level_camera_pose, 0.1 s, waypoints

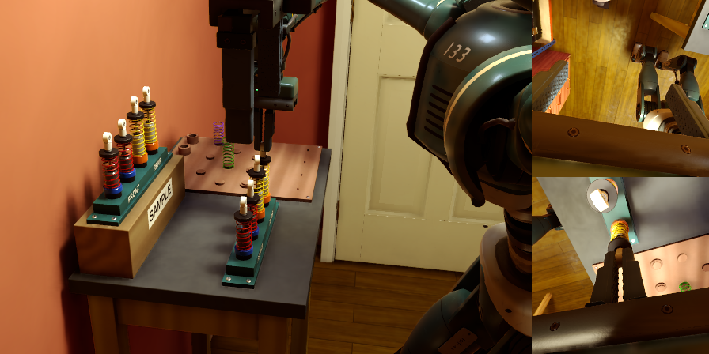R 0 404 989, -1 100 1, -97 -1 22, 7. L -6 159 479, 0 100 0, 19 0 98, 110. Base. Camera 547, 1 43 90, 100 -1 0
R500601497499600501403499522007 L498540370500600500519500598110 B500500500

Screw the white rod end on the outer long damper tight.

R500601497499600500403499523000 B501501500
